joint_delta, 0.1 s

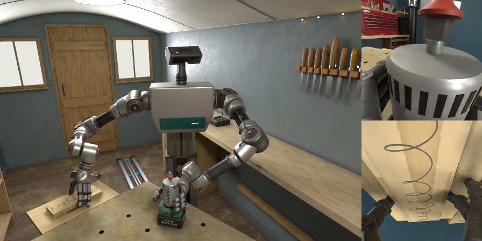R joints -26 59 21 119 -141 82 151, 400 -540 9, 31 -31 -90, 71 70 1, 85, tips 0 -55 145, 23 78 145, 0 48 147, -23 86 142. L joints 75 12 -126 94 -34 -67 -142, 619 -98 124, 87 -50 -7, -50 -87 0, 72, tips 0 46 145, 23 -44 147, 0 -44 147, -23 -44 147. Torso joints 837. Base. Camera 1451 -74 720, -95 5 -30, 5 100 -2

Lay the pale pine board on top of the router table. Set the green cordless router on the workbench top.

R504502494501495505502502t500499500i500499500m500502500r500500500 L500500500500500501500501t500501500i500499500m500499500r500499500
